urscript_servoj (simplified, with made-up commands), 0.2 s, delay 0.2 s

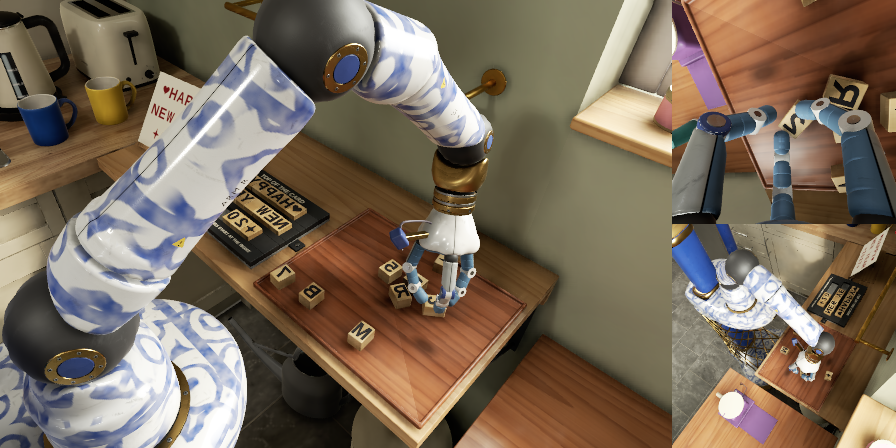R joints 23 40 15 93 -27 64 -35, 491 -157 49, -25 -21 -94, 72 61 -33, 25, tips 0 -17 145, 21 10 146, -20 9 146. Torso joints 584. Base. Camera 20 -359 605, 57 51 -65, 69 -72 4
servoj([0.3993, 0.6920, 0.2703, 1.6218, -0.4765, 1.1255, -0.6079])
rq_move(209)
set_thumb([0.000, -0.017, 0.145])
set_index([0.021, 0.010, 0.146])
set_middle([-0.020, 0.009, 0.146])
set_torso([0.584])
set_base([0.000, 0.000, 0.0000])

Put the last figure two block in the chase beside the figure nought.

servoj([0.4052, 0.6540, 0.2774, 1.6052, -0.4595, 1.1755, -0.6320])
rq_move(236)
set_index([0.014, 0.008, 0.144])
set_middle([-0.014, 0.008, 0.144])
set_base([0.000, 0.000, -0.0002])
